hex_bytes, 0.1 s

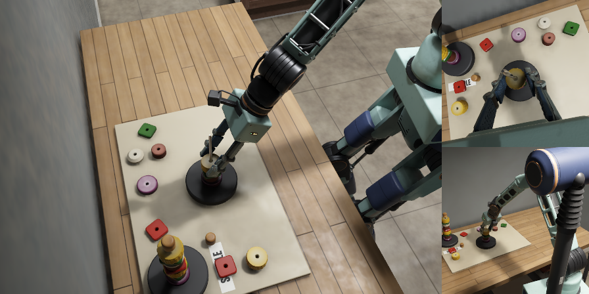R -20 726 476, -48 87 -14, -28 0 96, 45. Base. Camera 844, 0 82 58, 100 0 0

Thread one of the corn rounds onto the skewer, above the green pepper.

7EE80181F800800800AFC800800800
